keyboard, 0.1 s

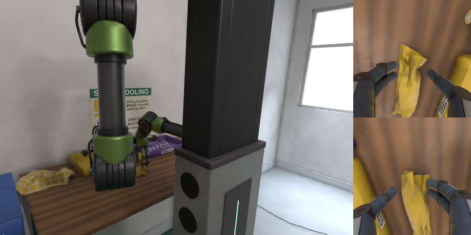R -164 444 994, 0 100 0, 60 1 -80, 58, tips 0 -38 145, 12 37 147, -12 37 146. L -317 445 859, 0 100 0, -70 0 71, 57, tips 0 38 146, 12 -37 147, -12 -37 147. Base. Camera 1344, 1 21 98, 100 -4 0

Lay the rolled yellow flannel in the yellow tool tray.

R> f7 s1 q1 L> f7
